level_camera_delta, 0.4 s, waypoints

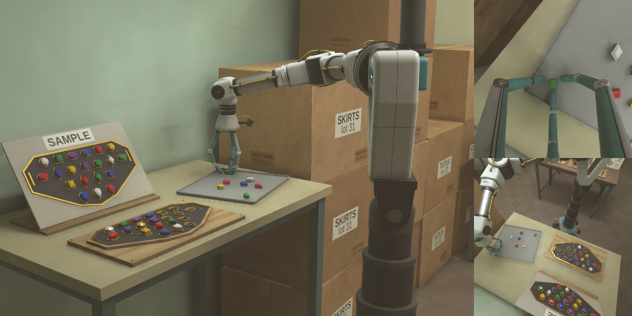R -33 551 2121, 0 100 0, -36 0 -93, 32, tips 0 -23 200, 19 11 200, -20 11 200. Base. Camera 569, 0 23 97, 100 0 0

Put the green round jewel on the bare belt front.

R500500500500500500484t500509499i490494498m510494498 B500500500
